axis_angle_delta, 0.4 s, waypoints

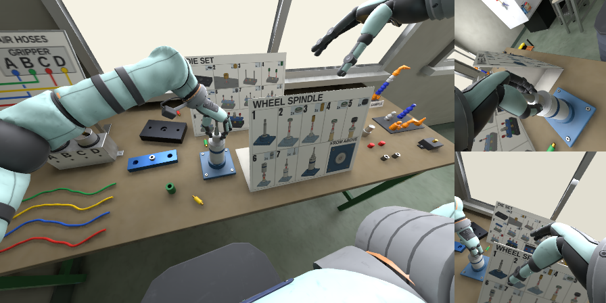R 378 -313 386, 12 46 -88, 97 -26 0, 81, tips 13 -10 103, 18 89 104, 3 90 105. L 457 -116 160, 0 1 -100, 34 94 1, 20, tips 14 -23 104, 21 -55 105, 5 -56 105. Base. Head -19 44. Camera 146 -29 491, 57 -23 -79, -32 -95 5

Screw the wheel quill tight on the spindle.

right position: 0.0 -0.1 0.0; thumb: 0.0 0.0 0.0; index: 0.0 0.0 0.0
left position: 0.0 -0.1 0.0; rotation: 0.00 0.01 -1.00 14.2; gripper: 2.4; thumb: 0.0 0.3 0.0; index: 0.0 -0.1 0.0; middle: 0.0 -0.2 0.0
base: 0.0 0.0 0.0
